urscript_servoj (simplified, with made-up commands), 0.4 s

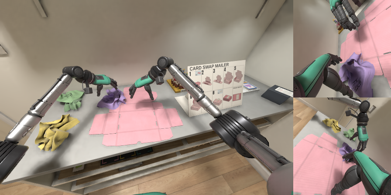R joints 64 20 -41 82 71 -84 -35, 563 -29 129, 1 -1 -100, 24 97 0, 96, tips 15 -12 123, 21 106 124, 4 106 125, -12 107 122, -28 104 102. L joints 59 32 -35 78 62 -66 -44, 664 181 107, 30 10 -95, -50 87 -7, 96, tips 15 10 124, 21 -104 125, 4 -104 125, -13 -104 122, -28 -103 103. Torso joints 230. Base. Head -6 33. Camera 151 -9 488, 75 -8 -66, -10 -99 1
right: servoj([1.1121, 0.3572, -0.7181, 1.4318, 1.2345, -1.4645, -0.6077])
right: rq_move(0)
right: set_thumb([0.015, -0.012, 0.123])
right: set_index([0.021, 0.106, 0.124])
right: set_middle([0.004, 0.106, 0.125])
right: set_ring([-0.012, 0.107, 0.122])
right: set_little([-0.028, 0.104, 0.102])
left: servoj([1.0242, 0.5584, -0.6090, 1.3655, 1.0758, -1.1549, -0.7608])
left: rq_move(0)
left: set_thumb([0.015, 0.010, 0.124])
left: set_index([0.021, -0.104, 0.125])
left: set_middle([0.004, -0.104, 0.125])
left: set_ring([-0.013, -0.104, 0.122])
left: set_little([-0.028, -0.103, 0.103])
set_torso([0.230])
set_base([0.000, 0.000, 0.0000])
set_head([-0.1017, 0.5789])

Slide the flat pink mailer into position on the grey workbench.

right: set_ring([-0.013, 0.107, 0.122])
left: servoj([1.0873, 0.4649, -0.6400, 1.2194, 1.0905, -1.1228, -0.8932])
left: set_thumb([0.015, 0.011, 0.123])
left: set_index([0.021, -0.103, 0.124])
set_base([0.000, 0.000, 0.0001])
set_head([-0.0993, 0.5791])
